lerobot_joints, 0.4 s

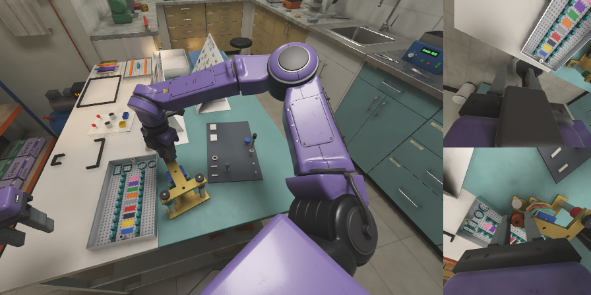R joints 124 34 55 98 90 88 93, 512 -149 138, 0 0 -100, -92 -40 0, 32. L joints 141 43 49 111 -30 -93 70, 454 187 201, 0 0 -100, -16 -99 0, 42. Torso joints 736. Base. Head -40 49. Camera 110 -50 600, 51 -42 -75, -64 -77 0
{"right_j1.pos": 123.5, "right_j2.pos": 34.0, "right_j3.pos": 55.5, "right_j4.pos": 98.2, "right_j5.pos": 90.4, "right_j6.pos": 87.6, "right_j7.pos": 93.0, "right_grip.pos": 34, "left_j1.pos": 140.9, "left_j2.pos": 43.2, "left_j3.pos": 49.2, "left_j4.pos": 111.2, "left_j5.pos": -29.7, "left_j6.pos": -93.0, "left_j7.pos": 70.0, "left_grip.pos": 44, "t1.pos": 736.4, "forward.pos": 0.0, "left.pos": 0.0, "turn_left.pos": 0.0, "pan.pos": -40.0, "tilt.pos": 48.7}

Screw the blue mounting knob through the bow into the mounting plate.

{"right_j1.pos": 128.0, "right_j2.pos": 38.2, "right_j3.pos": 53.9, "right_j4.pos": 97.3, "right_j5.pos": 90.6, "right_j6.pos": 92.6, "right_j7.pos": 71.2, "right_grip.pos": 34, "left_j1.pos": 140.9, "left_j2.pos": 43.0, "left_j3.pos": 49.3, "left_j4.pos": 111.1, "left_j5.pos": -29.6, "left_j6.pos": -93.0, "left_j7.pos": 70.1, "left_grip.pos": 44, "t1.pos": 736.3, "forward.pos": 0.0, "left.pos": 0.1, "turn_left.pos": 0.0, "pan.pos": -39.9, "tilt.pos": 48.7}
